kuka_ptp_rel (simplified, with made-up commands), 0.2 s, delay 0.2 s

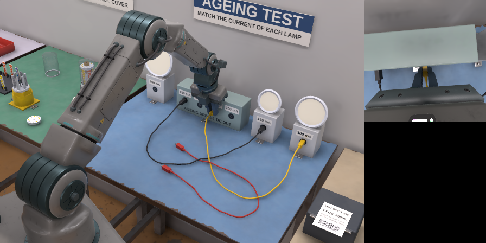R joints -20 49 1 80 -4 31 3, 704 236 59, 33 11 -94, 34 -94 1, 12. Torso joints 487. Base. Camera -139 -690 843, 51 66 -55, 80 -60 2

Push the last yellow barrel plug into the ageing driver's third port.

PTP_REL {A1 0.01, A2 0.08, A3 0.01, A4 -0.11, A5 0.00, A6 0.05, A7 -0.01}
GRIP(36.6)
SET_base({forward -0.3, left 0.0, turn_left 0.00})
